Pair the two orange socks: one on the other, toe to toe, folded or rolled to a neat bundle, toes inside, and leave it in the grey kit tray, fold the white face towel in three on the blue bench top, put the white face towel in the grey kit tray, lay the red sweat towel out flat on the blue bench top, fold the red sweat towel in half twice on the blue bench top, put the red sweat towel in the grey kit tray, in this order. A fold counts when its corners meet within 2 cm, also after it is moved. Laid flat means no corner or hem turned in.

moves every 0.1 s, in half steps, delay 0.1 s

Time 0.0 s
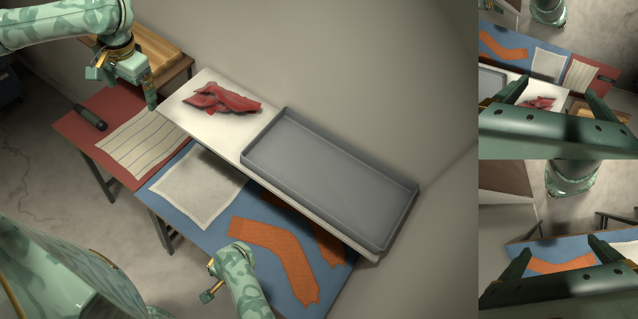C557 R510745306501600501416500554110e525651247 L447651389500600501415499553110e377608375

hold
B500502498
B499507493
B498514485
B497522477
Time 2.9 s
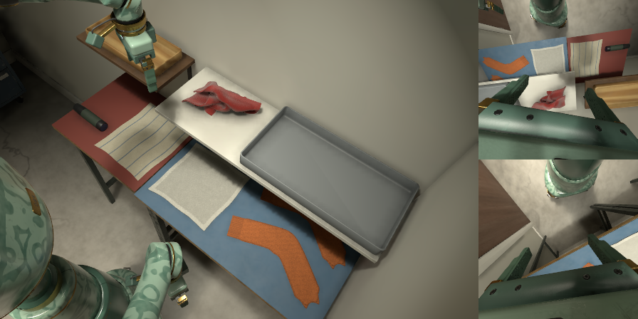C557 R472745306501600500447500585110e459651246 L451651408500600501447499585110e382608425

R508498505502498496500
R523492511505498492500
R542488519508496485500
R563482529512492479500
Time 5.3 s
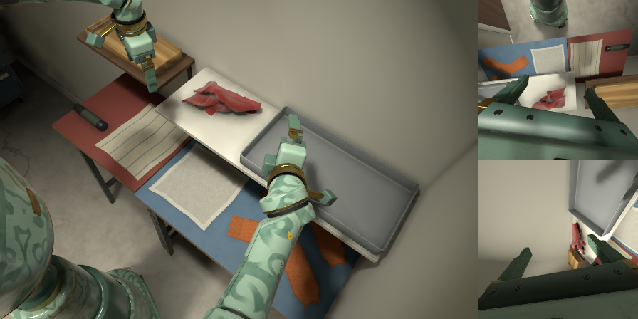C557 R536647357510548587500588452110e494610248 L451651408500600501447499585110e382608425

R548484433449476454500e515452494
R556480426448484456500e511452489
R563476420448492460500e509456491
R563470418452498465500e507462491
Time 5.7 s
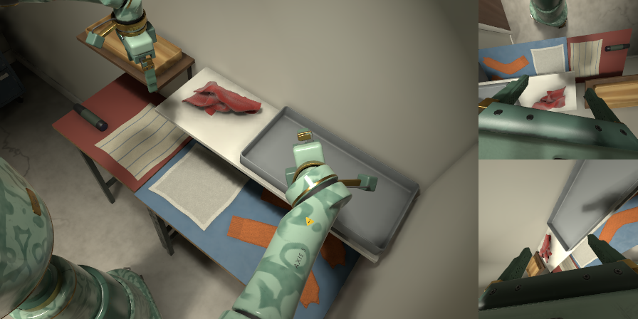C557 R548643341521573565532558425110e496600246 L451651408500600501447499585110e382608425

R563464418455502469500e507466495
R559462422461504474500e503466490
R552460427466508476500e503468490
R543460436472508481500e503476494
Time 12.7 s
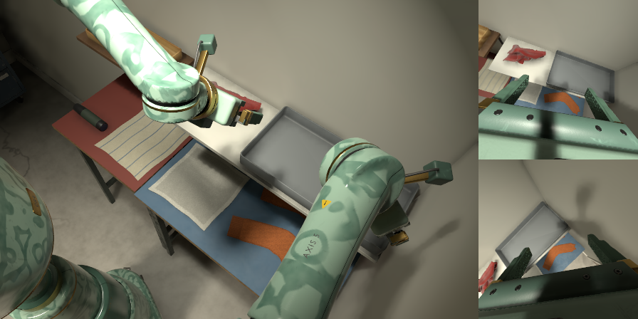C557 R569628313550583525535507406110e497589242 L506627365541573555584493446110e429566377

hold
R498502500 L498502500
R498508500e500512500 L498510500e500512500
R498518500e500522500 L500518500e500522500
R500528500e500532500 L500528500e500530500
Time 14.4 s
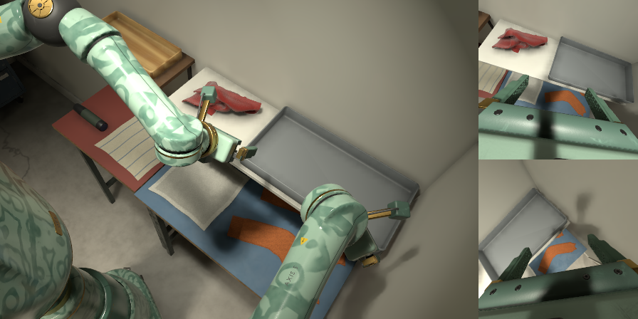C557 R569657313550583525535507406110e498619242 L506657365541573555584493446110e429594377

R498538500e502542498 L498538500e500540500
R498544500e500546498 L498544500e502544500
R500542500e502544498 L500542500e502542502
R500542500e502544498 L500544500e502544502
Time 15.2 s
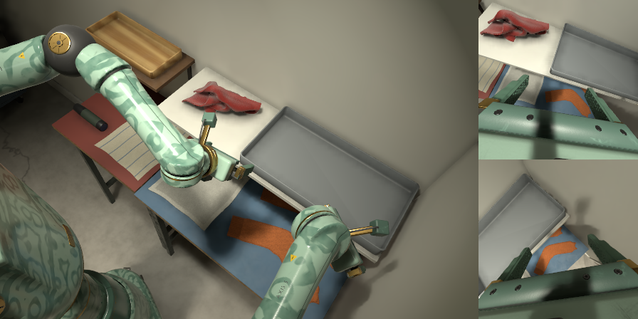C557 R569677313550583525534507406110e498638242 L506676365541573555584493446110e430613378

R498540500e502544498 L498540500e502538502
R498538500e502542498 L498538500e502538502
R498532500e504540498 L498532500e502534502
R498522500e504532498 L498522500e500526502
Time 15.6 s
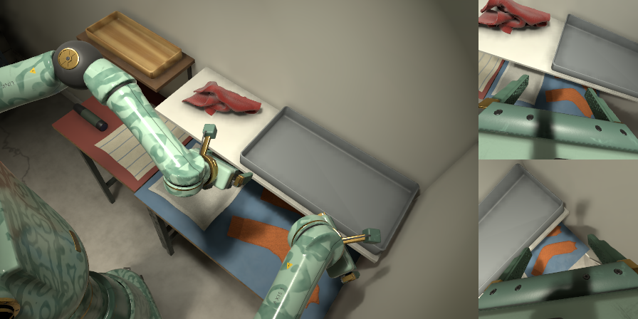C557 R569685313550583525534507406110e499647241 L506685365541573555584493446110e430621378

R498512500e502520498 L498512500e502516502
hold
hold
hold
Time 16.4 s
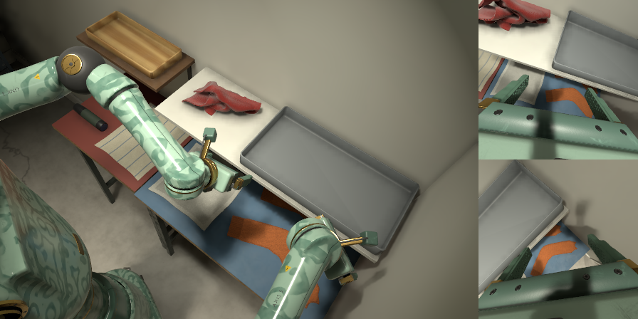C557 R569687313550583525534507406110e499650241 L506686365541573555584493446110e431623379

R498516500e502518500 L498516500e502516500
R500524500e502526498 L500524500e502524502
R500530500e502532498 L500530500e504530502
R500538500e502538498 L500538500e504536502
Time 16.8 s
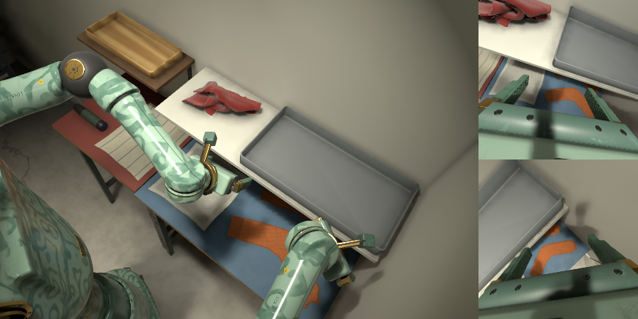C557 R569692313550583525535507406110e500655241 L506692365541573555584493446110e431628379

R500544500e504542498 L500542500e506540503
R498552500e504548498 L498550500e506546505
R500546500e504546498 L498548500e506542505
R500540500e504542498 L498542502e506538505
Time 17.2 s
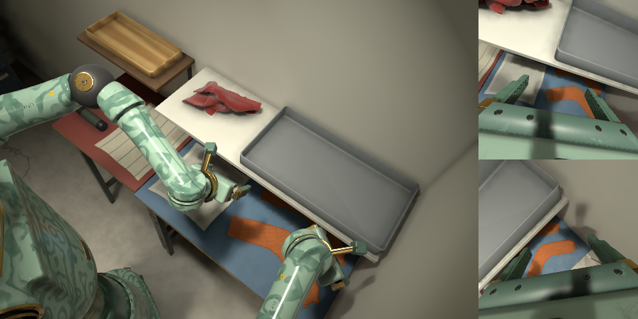C557 R569703313550583525535507406110e500665241 L506702365541573555584493446110e432637380

R498538500e504540498 L498538500e506536505
R498534500e504536498 L500534500e506534503
R498532500e504534498 L500534500500500502500e506532503
R500530500e504532498 L498532500e506530505
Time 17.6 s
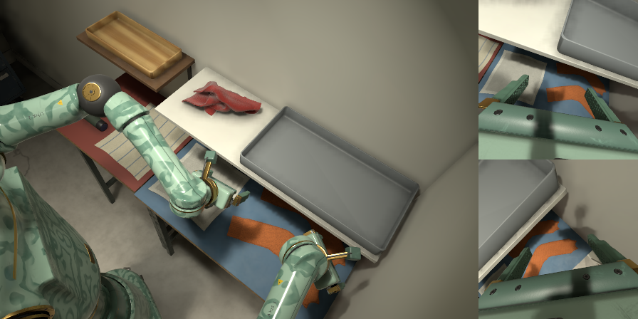C557 R569711313550583525534507406110e501673240 L506710365541573555584493446110e433645381

R500528500e506530499 L498528500e504528504
R500534500e506538499 L500534500e506534505
R498536500e506540499 L500536500e505534507
R500536500e506538497 L500534500e505532507
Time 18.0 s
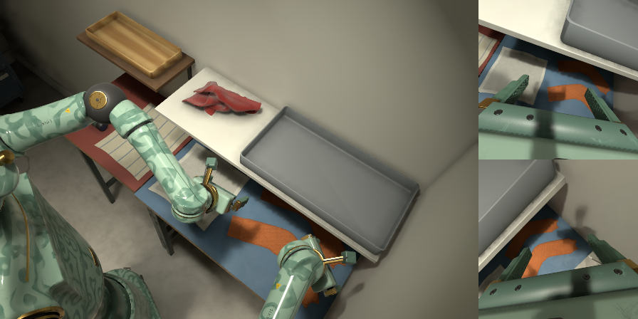C557 R569719313550583525534507406110e502681240 L506719365541573554584494446110e435652382

R500540500e506542497 L498538500e507538507
R498540500500500502500e506544499 L498540500e507540507
R498538500e506542499 L500540500e507536507
R500534500e506538497 L500534500e508532505
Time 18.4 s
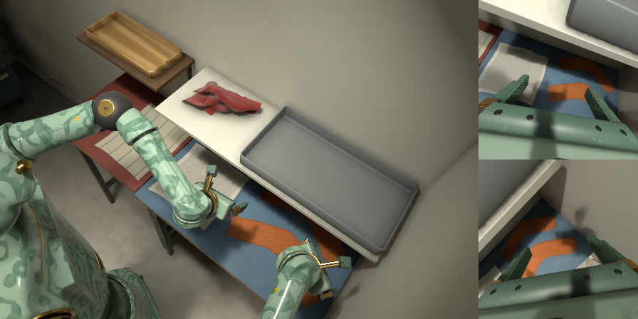C557 R569728313550583524534507406110e504690239 L506727365541573554584494446110e436660383

R500540500e506542497 L498540500e509538507
R498538500e506540497 L500538500e509536507
R500536500e506538497 L500536500e507534507
R500534500e506538497 L498536500e509534507
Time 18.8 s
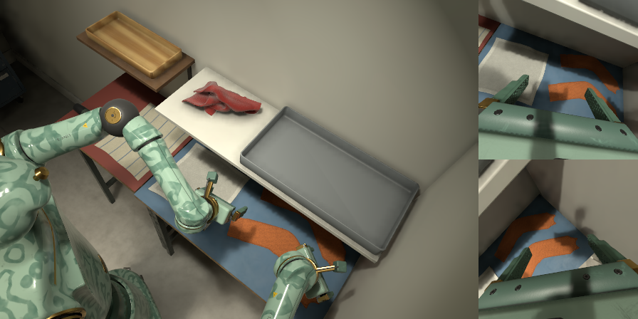C557 R569735313550583525534507406110e505699238 L506735365541573554584494446110e438668384

R498538500e506540497 L498538500e509534507
R498534500e508538497 L500534500e509532507
R500536500e508542497 L500536500e509536507
R500542500e508544497 L498542500e511540509
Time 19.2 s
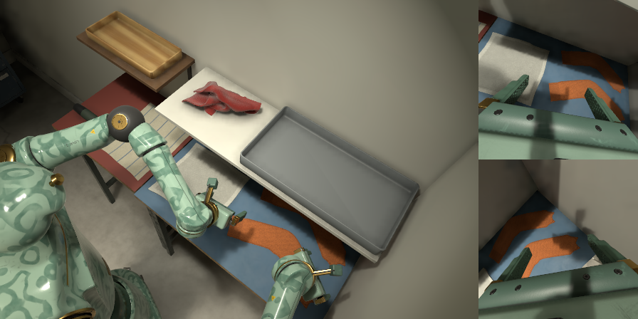C557 R569743313550583524534507406110e507708238 L506743365541573554584494446110e440676386

R498540500e508544497 L500538500e511536507
R498538500e509542495 L500536500e511536507
R498540500e508544497 L498542500e511540509
R500538500e508544497 L498540500e511536509
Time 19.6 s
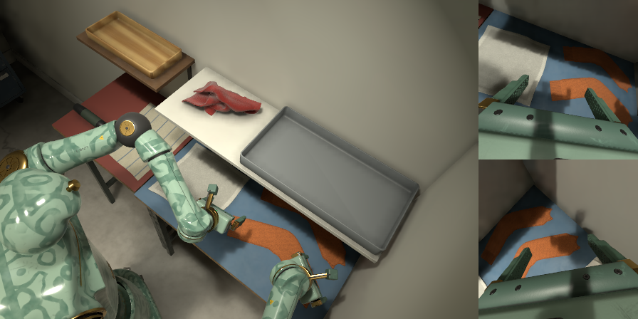C557 R569753313550583524534507406110e508717237 L506752365541573554584494446110e443684388

R500538500e508544497 L498538500e511536507
R498538500e508542497 L498538500e513536507
R498538500e509544495 L498538500e513536507
R500538500e509546495 L498540500e513538507
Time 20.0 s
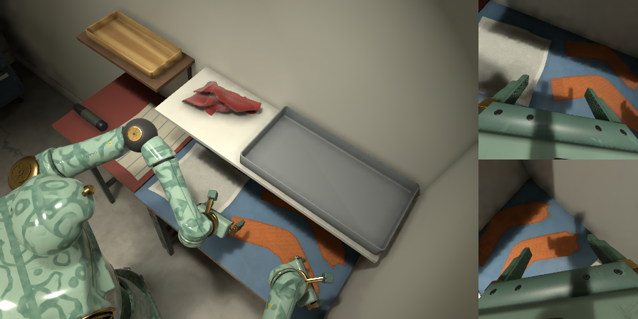C557 R569761313550583525534507406110e510727236 L506761365541573554584494446110e445692389

R498540500e508546497 L500538500e513538507
R498536498e509542495 L500536500e513536507
R498530498e509540495 L498530500e511532507
R498526500e510540497 L496526500e511530507
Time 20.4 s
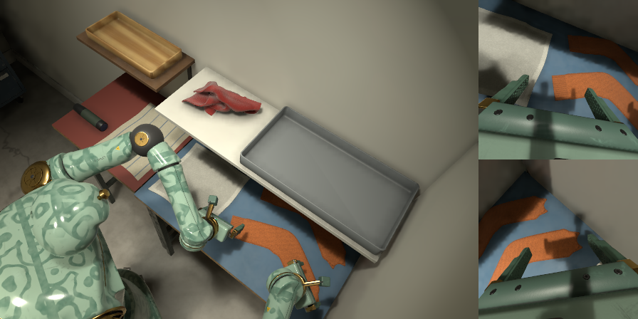C557 R569769313550583525534507406110e512736235 L506769365541573554584494446110e448700391

R500518500e508532499 L498518500e510522505
R498508500500500498500e504520498 L498512500
L498504498500500498500
L498500498
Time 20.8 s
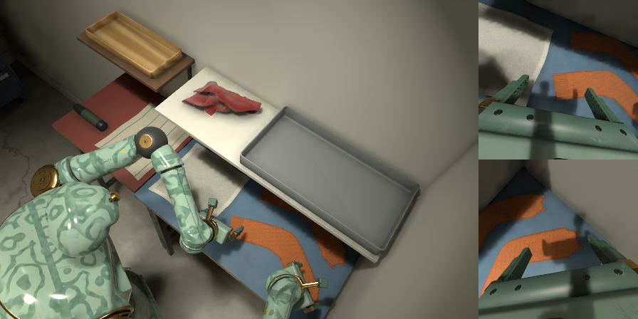C557 R569771313551583525534507406110e513741234 L506771365541573554584493446110e449703392

hold
hold
hold
R509504509500502500489 L511506513500500500488
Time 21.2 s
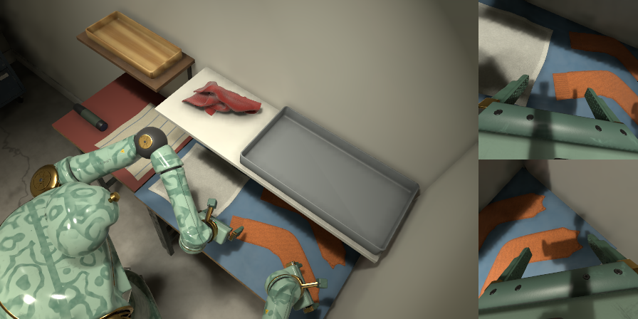C557 R569772313551583525534507406110e513741234 L506771365541573554584493446110e449703392

R522510518500504500460 L525512529502498500460
R539520534500506500466 L547520549502498498465
R551524546500508500469 L563524565502498498465
R557524550500508500500 L568526574502498498500
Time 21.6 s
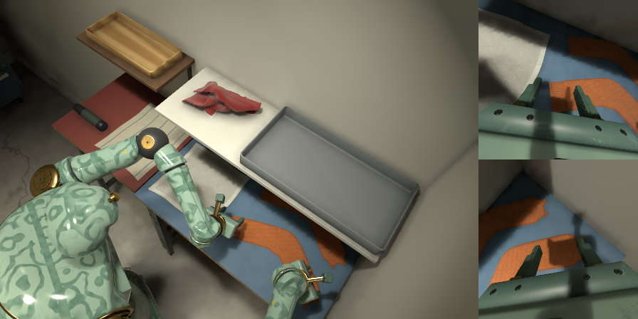C557 R577775320551583522530507405040e517743244 L515775375541572556585493447036e450708395

R559522551500508498500 L568524574
R557518548500506498500e514494572 L567518570502500496500
R553516546e513484570 L565516567
R552510544e509484569 L562512563
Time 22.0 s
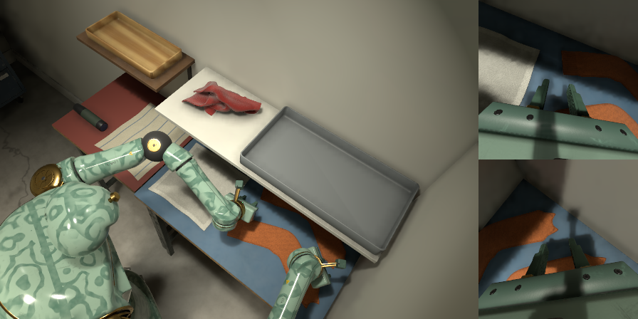C557 R589780331552583520527507404040e520742260 L530780390541571558585493448036e451716397

R548510541e504492571 L558512561
R537506532 L543508545
R526504521 L529504529
L513500513
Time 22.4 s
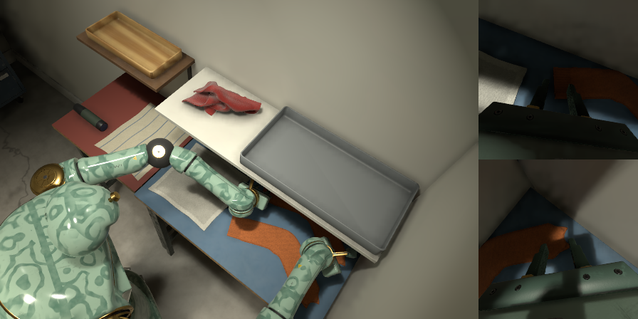C557 R598782338552583520527507404040e520741273 L540782401541571558585493448036e453723396

hold
R500498500 L500498500
hold
hold
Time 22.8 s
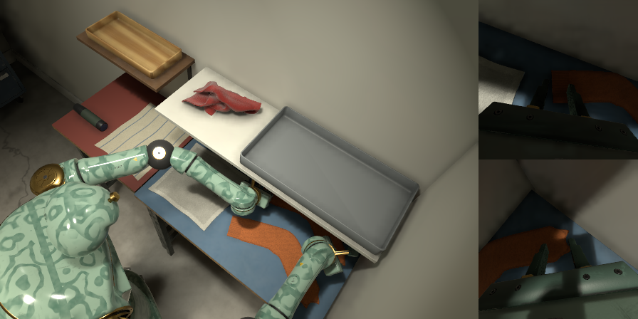C557 R598782338552583520527507404040e520741274 L540782401542570558585493447036e453723396

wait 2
R498498498
R496498498
hold
R498498500
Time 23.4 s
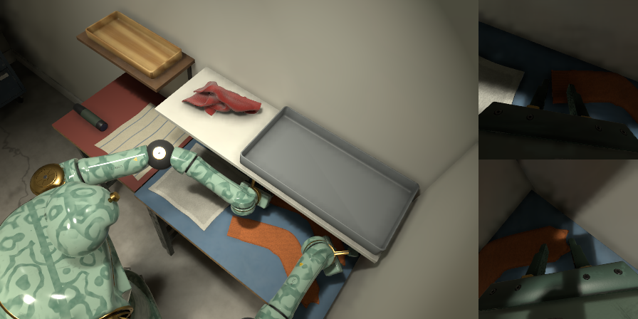C557 R598782338552583520526507404040e520741273 L540782401542570558585493447036e453723396

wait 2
R504504498 L496504496
R511512495 L495512493
R513520493500502500500 L495520493
R511524493 L495522491
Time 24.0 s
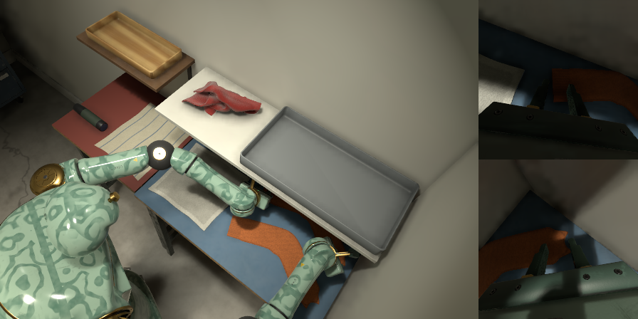C557 R600785337552583520526507404040e520742275 L539785400542570558585493447036e453725396

R506518497 L497518494
R502510498 L498510498
hold
hold
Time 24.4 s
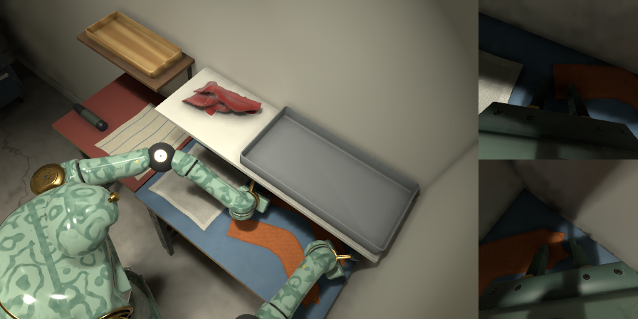C557 R601788337552583520526507404040e520743276 L539787400542570558585493447036e453726395

hold
R500500500 L500500500
R500502500 L500502502
R502502500 L500502502
R502502500 L502502504
R502502502 L502502502
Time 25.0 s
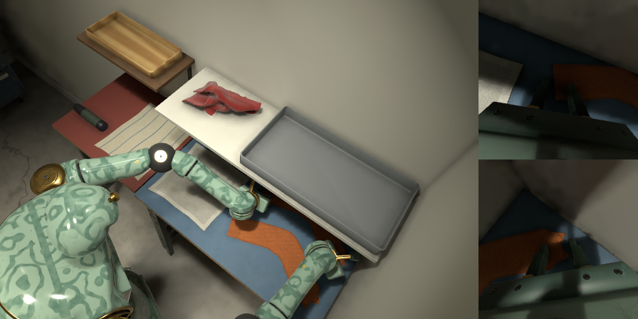C557 R602788337552583520526507404040e520744277 L540788400542570558585493447036e453727395

R502504500 L500502502
R502504500 L500502502
R502504500 L502502502
L502502502
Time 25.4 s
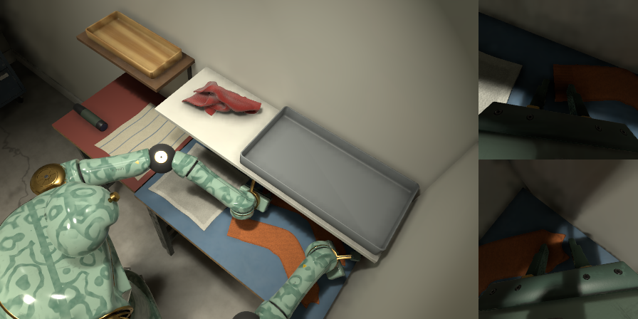C557 R602789337552583520526507404040e519744278 L540789401542570558585493447036e453728395

hold
hold
hold
R500500500
R500502500 L500500500
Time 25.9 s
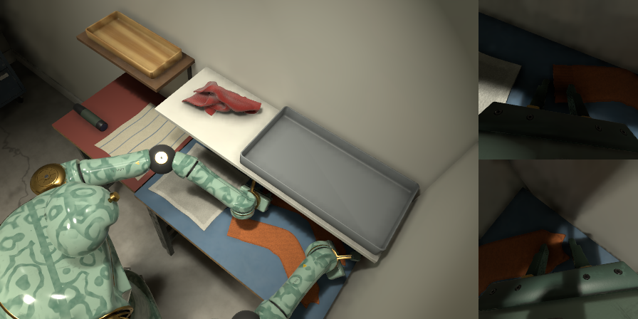C557 R602790337552583520526507404041e519744278 L540789401542570558585493447036e453728395

R502504502 L502502502
L502504502
R502506502 L502504502
L502504504
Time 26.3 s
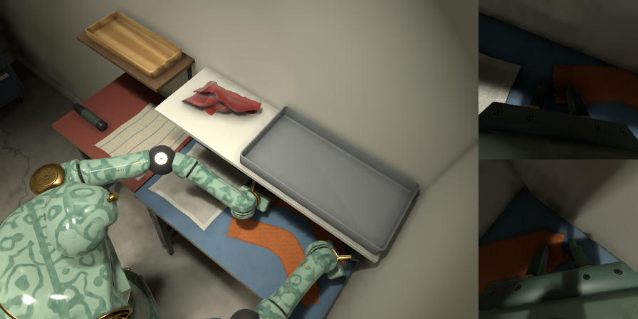C557 R602790337552583520525507404041e519744279 L541790402542570558585493447036e453729394

R502506500 L502504504
L504504504
hold
hold
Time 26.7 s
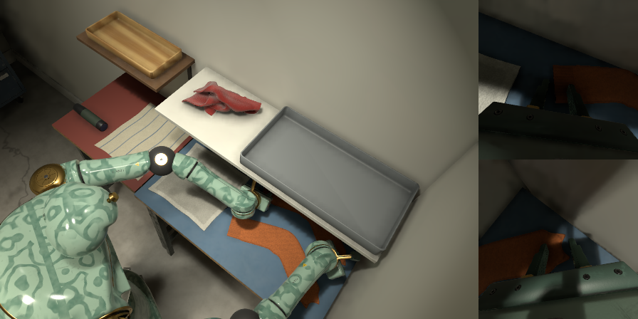C557 R602790337553583520525507404041e519744279 L541790402542570558585493447036e453730394

R502504502502500500479 L504506502498500502482
R499504510 L508506499
R498506518500500500463 L515504494500502500477
R496504522 L515504490
